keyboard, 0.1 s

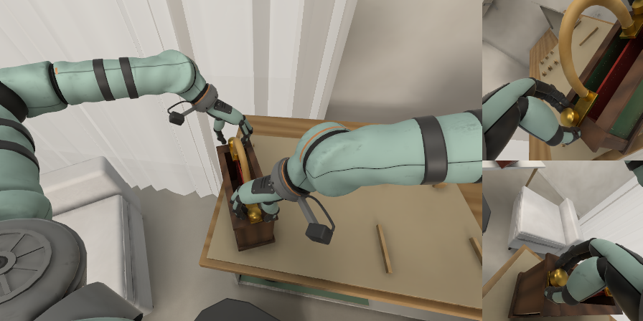R 2 383 190, 0 100 0, -96 0 29, 33, tips 13 17 104, 20 62 105, 5 62 105. L -45 383 396, 0 100 0, -100 0 4, 35, tips 13 -16 104, 20 -63 105, 5 -64 105. Base. Head 27 42. Camera 548, -5 76 65, 100 7 0

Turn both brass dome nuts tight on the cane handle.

R> q2 x1
